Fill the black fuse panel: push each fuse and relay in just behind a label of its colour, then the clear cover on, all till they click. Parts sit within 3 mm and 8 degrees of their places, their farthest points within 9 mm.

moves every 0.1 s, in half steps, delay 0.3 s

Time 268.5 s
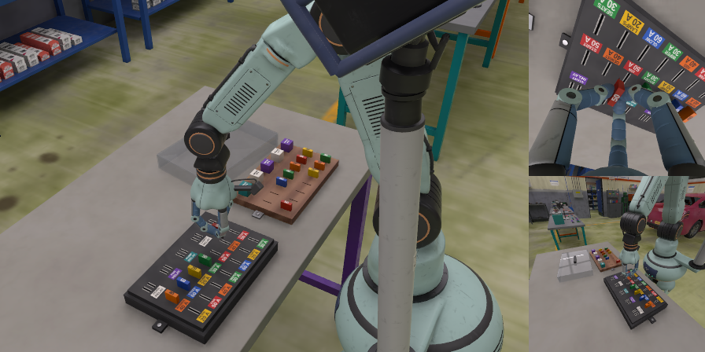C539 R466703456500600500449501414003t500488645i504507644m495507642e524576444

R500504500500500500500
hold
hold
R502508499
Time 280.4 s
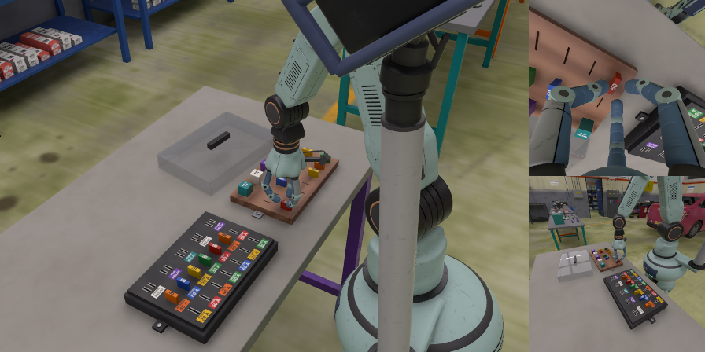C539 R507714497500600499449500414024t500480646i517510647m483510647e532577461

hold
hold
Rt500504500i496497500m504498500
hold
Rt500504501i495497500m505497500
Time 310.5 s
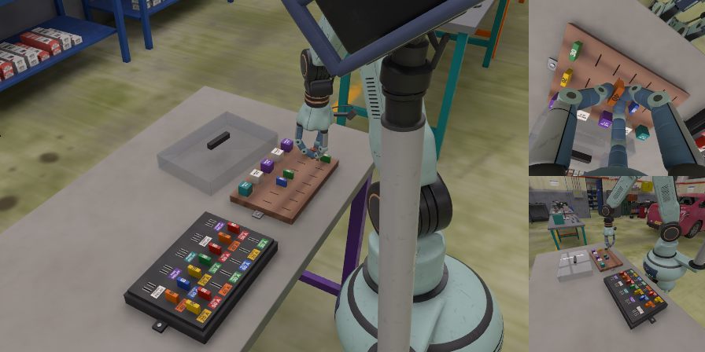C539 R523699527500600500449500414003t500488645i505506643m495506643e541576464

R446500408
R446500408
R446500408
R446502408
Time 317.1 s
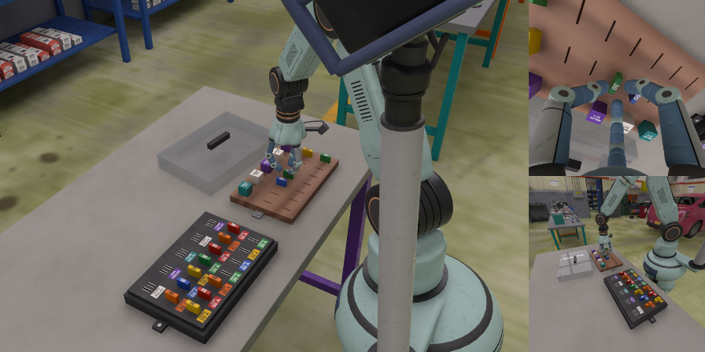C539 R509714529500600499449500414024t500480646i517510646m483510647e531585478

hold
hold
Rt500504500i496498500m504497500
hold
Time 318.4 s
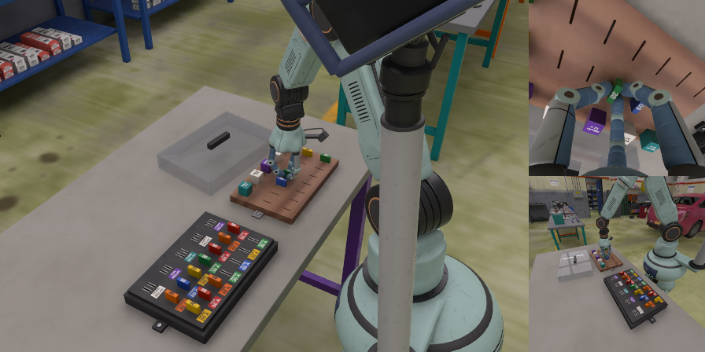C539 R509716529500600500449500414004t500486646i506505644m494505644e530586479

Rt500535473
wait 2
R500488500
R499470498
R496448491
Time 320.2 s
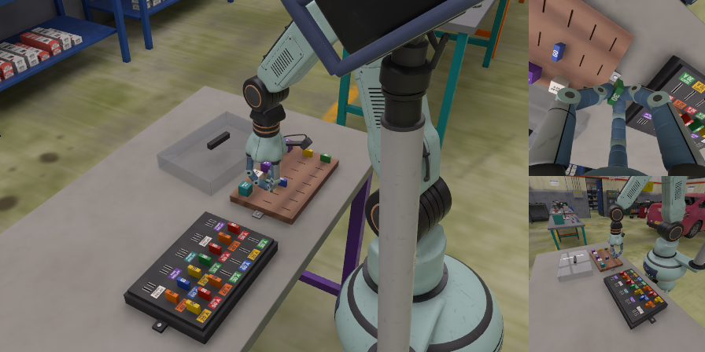C539 R493699491500600501449500414003t500488644i505506644m496506643e537573449

R458502405
R460500403
R459502406
R457506407
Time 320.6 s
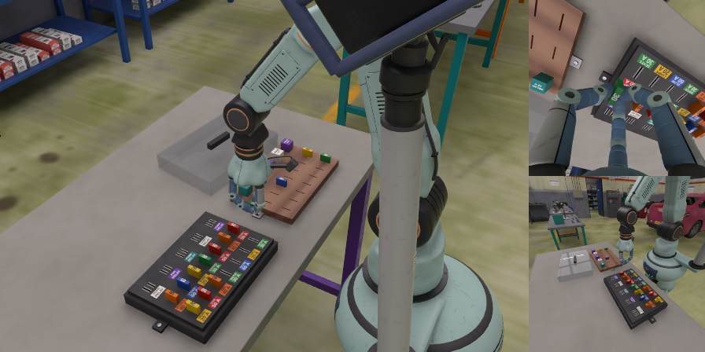C539 R484699470500600501449501414003t500488644i505506644m496506643e537572444

R461514412498500501500
R468524429
R478530452
R488530474
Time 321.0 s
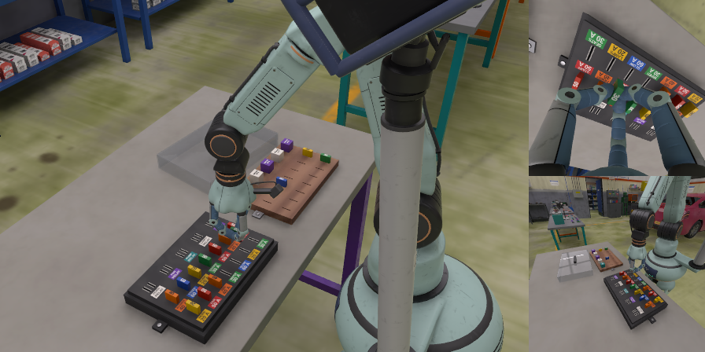C539 R475700449500600501449501414003t500488644i505506644m496506643e532573441

R496524491
hold
R500504500
hold
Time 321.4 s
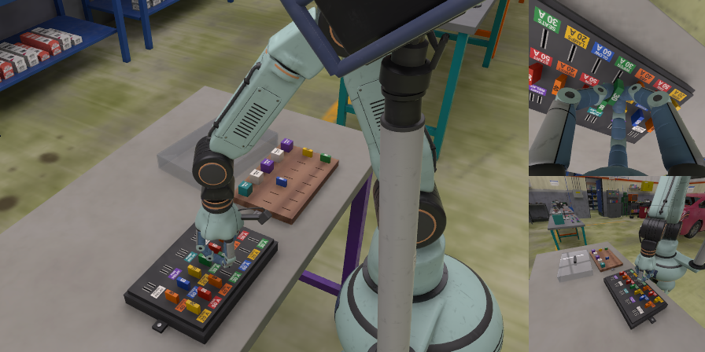C539 R472706440500600500449500414003t500488644i505506644m496506643e526575440

hold
R500506500
R500514500
R500518500
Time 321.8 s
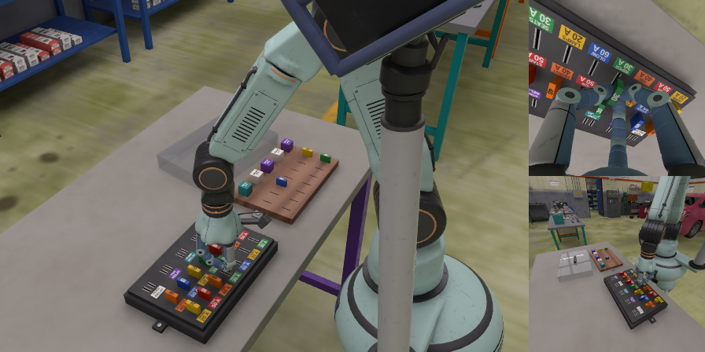C539 R471707440500600500449500414003t500488644i505506644m496506643e525575440

R499516498
R500518500
R500520500
R500522500
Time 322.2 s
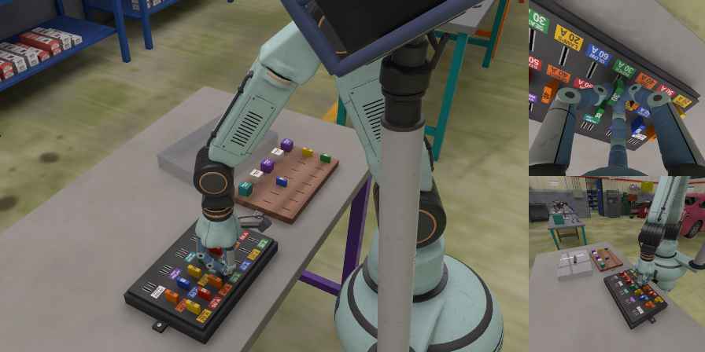C539 R471710440500600500449500414002t500488644i505506643m496506643e522577440

R500524500
hold
hold
R499508498t500527482i471480471m529480471
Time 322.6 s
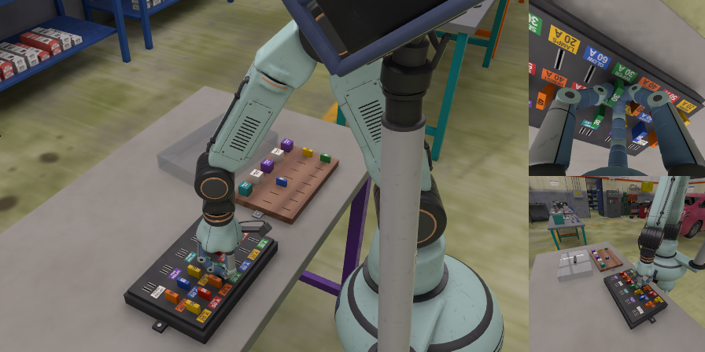C539 R472712440500600500449500414002t500488644i505506643m496506643e520577440

R499500498t500510495i488492492m512492492
R500498500t500499500i501500500m499500500
R500498500t500497500i502502500m498502500
R500486500t500497500i503502500m497502500
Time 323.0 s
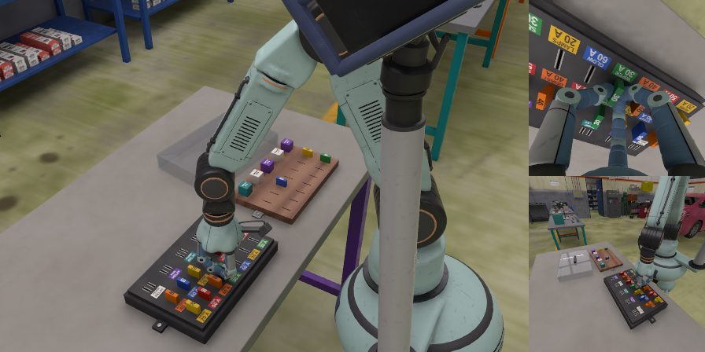C539 R472712440500600500449500414003t500487645i505506644m495506643e521577440

R500472503t500498499
R507460517
R515454538t500502500i502501500m498501500
R527464567t500500501i505501501m495501501
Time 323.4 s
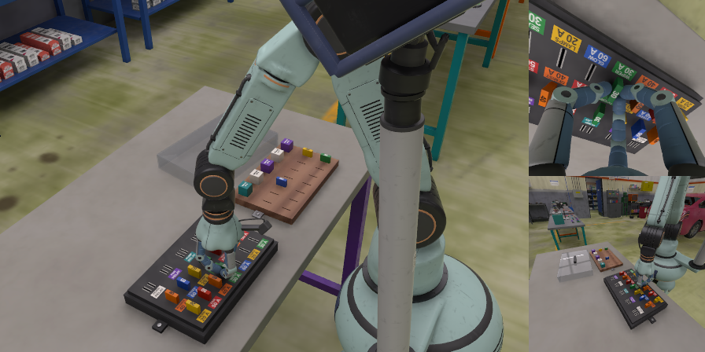C539 R471709440500600500449500414011t500483645i508508644m492509644e523576440

R536480590t500498502i506501502m494501502
R542492598t500497501i506501502m494501502
R543498600t500497501m495501502
R542500603i503500501
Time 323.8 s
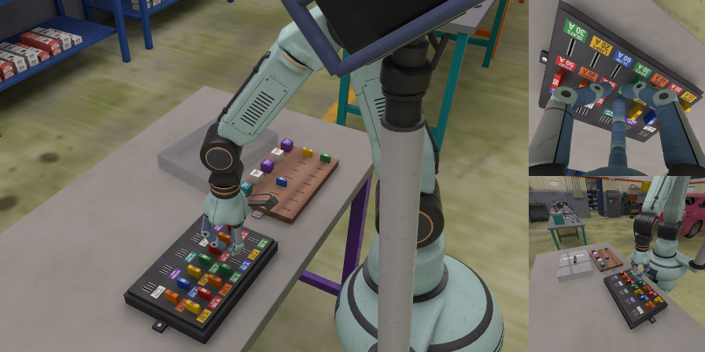C539 R477701454499600499450499414016t500483645i513509645m488509645e533573443

R541502604
R540502602m499500500
R541502601502500499500
R542502603
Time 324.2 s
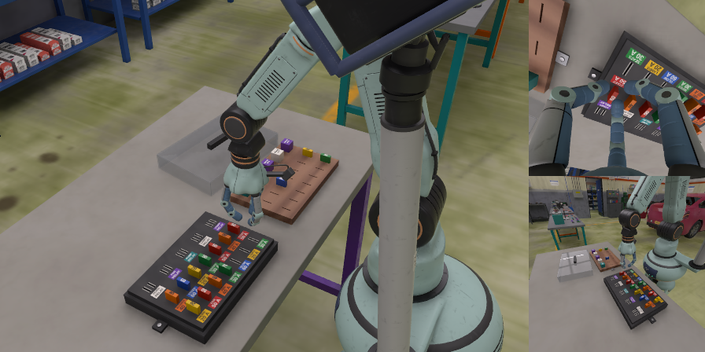C539 R486701476499600499449499414023t500480646i517510646m483510647e536573447

R542502603
R540504602
R538510601502500499500
R535524593
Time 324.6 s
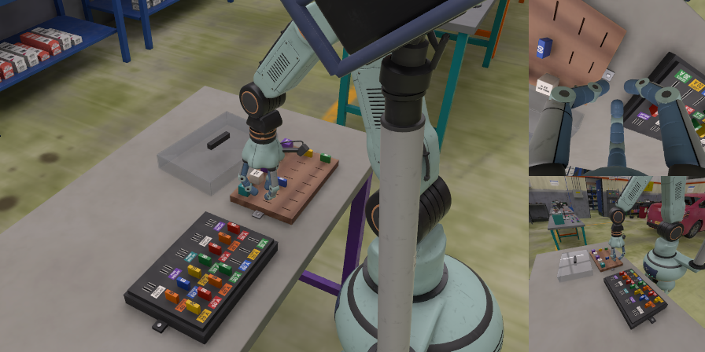C539 R495701498499600499450499414024t500480646i517510647m483510646e535574455

R530538579
R520554548
R509562519
R502550503
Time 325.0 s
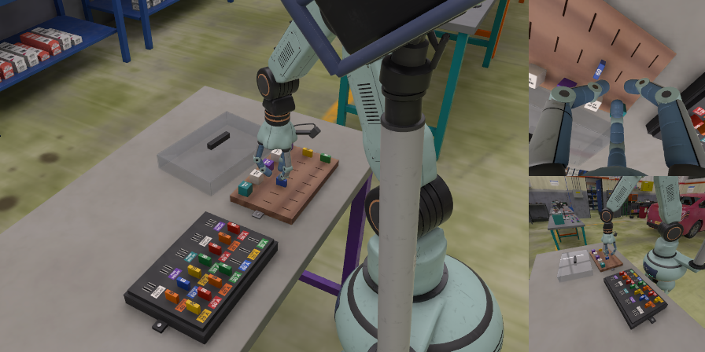C539 R503706518500600499450499414024t500480646i517510647m483510646e532579467

R500528500
R499514498
hold
hold
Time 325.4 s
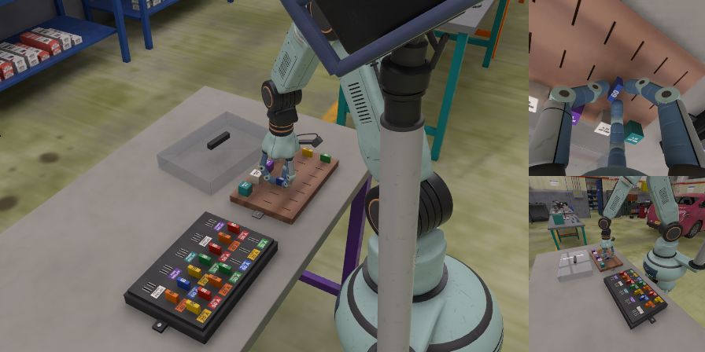C539 R504716521500600500450500414024t500480646i517510647m483510646e529584474

hold
Rt500505500i496498500m504497500
hold
Rt500505500i495498500
Rt500505500i495497500m504498500
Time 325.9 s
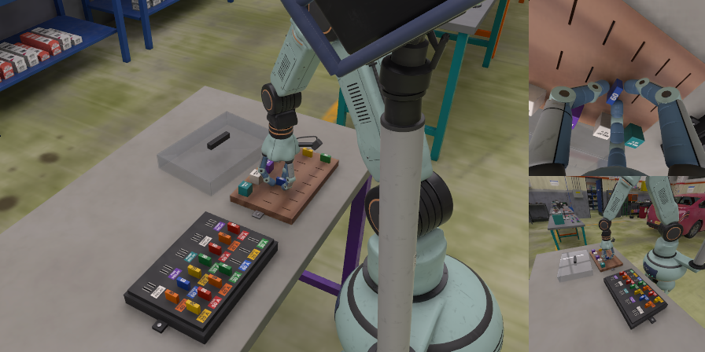C539 R504717521500600500450500414022t500481646i516509647m484510646e529584474

Rt500499500i495497500m502499500
Rt500499500i495496500m500500499
Rt500510495i490493493m510493494
Rt500527485i473484478m528483479
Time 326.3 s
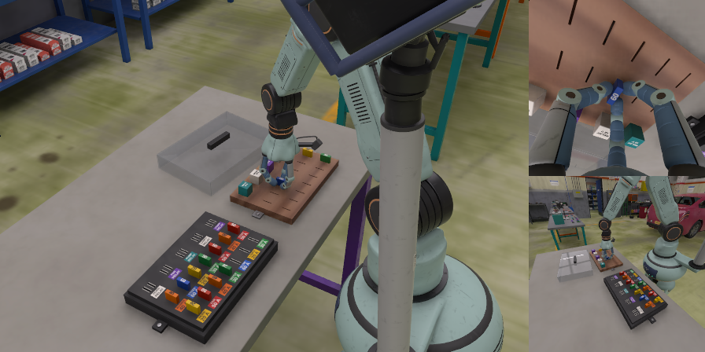C539 R504717521500600500450500414013t500485647i512508648m487508647e529584474

Rt500537472i463477459m538477461
Rt500539468i465476457m535477459
R500500500t500538470i464476455m535477458
hold
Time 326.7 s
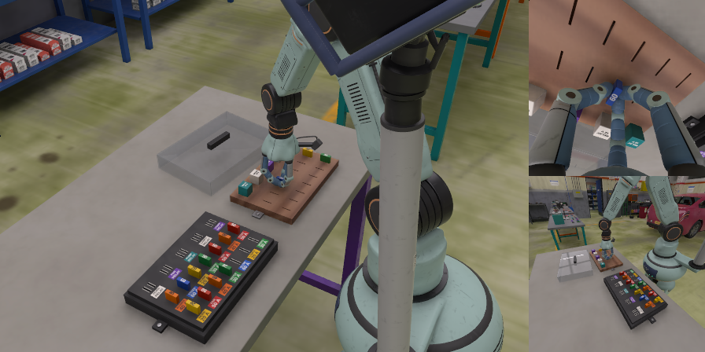C539 R504717521500600500450500414003t500487646i505506644m495506643e529584474

Rt500536471
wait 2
R500486500
R499470498
R496446491
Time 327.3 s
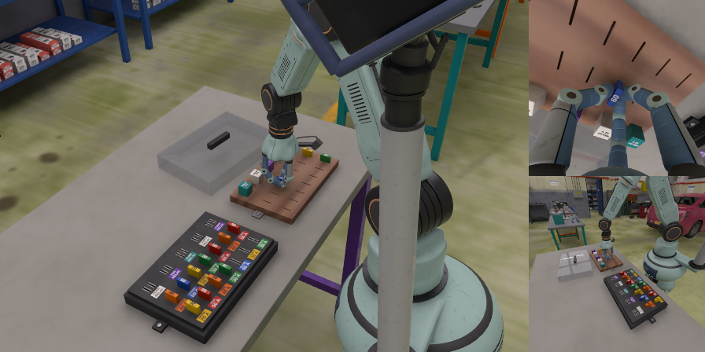C539 R504717521500600500450500414003t500488645i505507644m495507643e529584474

R492430476
R482434449
R471452422
R465474407
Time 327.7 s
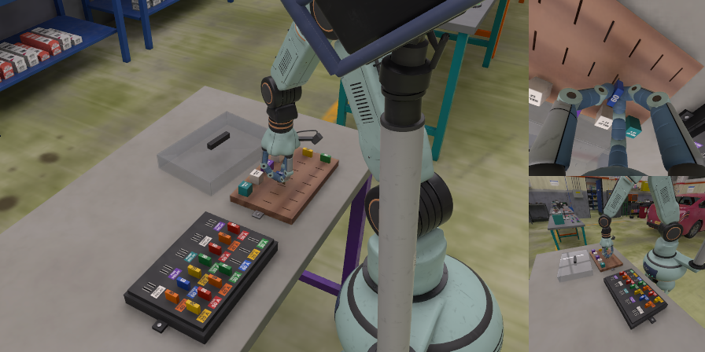C539 R504708519500600500450500414003t500488645i505507644m495507643e533579467

R463488401
R462498399
R463500401
R462502399
